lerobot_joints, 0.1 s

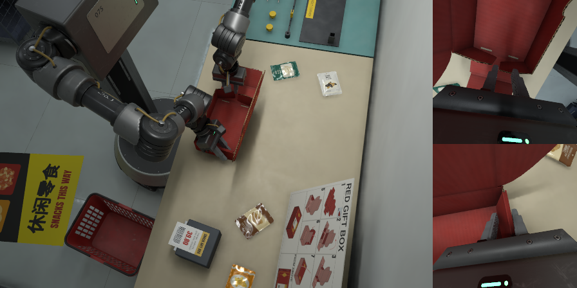R joints 81 9 -123 103 -69 -51 -4, 526 -133 36, 58 -10 -81, 13 -97 21, 30. L joints 89 11 -114 106 -67 -8 106, 437 89 81, 0 -1 -100, -98 -21 0, 29. Torso joints 815. Base. Camera 839 -538 1288, -26 31 -91, 88 47 -9
{"right_j1.pos": 80.9, "right_j2.pos": 9.1, "right_j3.pos": -122.9, "right_j4.pos": 102.7, "right_j5.pos": -68.6, "right_j6.pos": -50.6, "right_j7.pos": -3.7, "right_grip.pos": 27, "left_j1.pos": 88.6, "left_j2.pos": 11.1, "left_j3.pos": -113.9, "left_j4.pos": 106.0, "left_j5.pos": -66.6, "left_j6.pos": -7.8, "left_j7.pos": 105.7, "left_grip.pos": 27, "t1.pos": 814.8, "forward.pos": 0.0, "left.pos": 0.0, "turn_left.pos": 0.0}

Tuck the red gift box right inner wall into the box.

{"right_j1.pos": 79.0, "right_j2.pos": 9.6, "right_j3.pos": -124.6, "right_j4.pos": 101.0, "right_j5.pos": -63.0, "right_j6.pos": -53.6, "right_j7.pos": -8.9, "right_grip.pos": 19, "left_j1.pos": 88.1, "left_j2.pos": 10.8, "left_j3.pos": -114.4, "left_j4.pos": 105.0, "left_j5.pos": -66.4, "left_j6.pos": -7.7, "left_j7.pos": 104.8, "left_grip.pos": 27, "t1.pos": 812.3, "forward.pos": 0.0, "left.pos": 0.0, "turn_left.pos": 0.0}
